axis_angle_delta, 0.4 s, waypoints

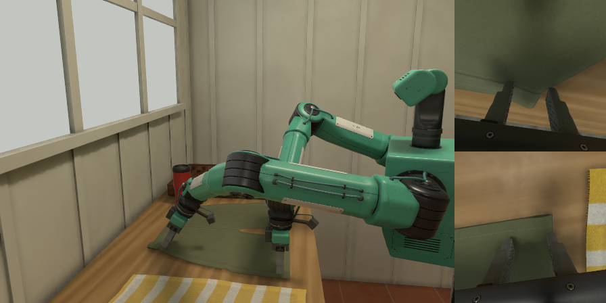R 412 202 29, 0 0 -100, -28 96 0, 42. L 807 203 32, 48 13 -87, -27 96 0, 42. Base. Camera 124 1153 585, 42 -88 -21, -90 -43 -1

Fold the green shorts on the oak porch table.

left position: 0.1 0.0 -0.5
base: 0.0 0.0 0.0
